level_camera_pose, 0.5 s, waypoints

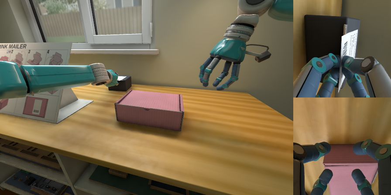R 211 100 342, -23 97 5, -84 -17 -51, 44, tips 0 -29 123, 28 0 123, 0 29 123, -28 0 123. L -186 161 611, -1 34 94, -71 -67 23, 0, tips 0 6 123, 6 0 123, 0 -7 123, -8 0 123. Base. Head 0 24. Camera 240, 0 41 91, 100 0 0
R553525336477597505416483449044t500500500i500500500m500500500r500500500 L453540403499534594429433523000t500500500i500500500m500500500r500500500 B500500500 E500500

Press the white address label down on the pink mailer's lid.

L453539400499534594429434524000t500487492i480499487m499518488r520499487
